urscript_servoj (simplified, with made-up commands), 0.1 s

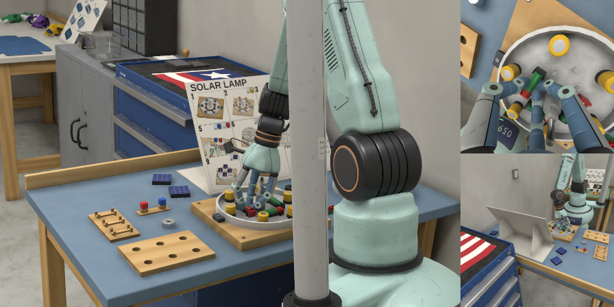R joints 17 20 128 33 31 50, 343 -48 46, 2 24 -97, -10 -96 -24, 7, tips 0 -23 146, 6 2 146, -5 2 146. Torso joints 256. Base. Camera -664 842 655, 73 -60 -34, -62 -78 4
servoj([0.2905, 0.3489, 2.2320, 0.5707, 0.5412, 0.8785])
rq_move(243)
set_thumb([0.000, -0.023, 0.146])
set_index([0.006, 0.002, 0.146])
set_middle([-0.005, 0.002, 0.146])
set_torso([0.256])
set_base([0.000, 0.000, 0.0000])

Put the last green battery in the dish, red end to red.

servoj([0.2889, 0.3473, 2.2324, 0.5719, 0.5401, 0.8797])
rq_move(244)
set_thumb([0.000, -0.014, 0.143])
set_index([-0.005, -0.003, 0.139])
set_middle([0.007, -0.004, 0.139])
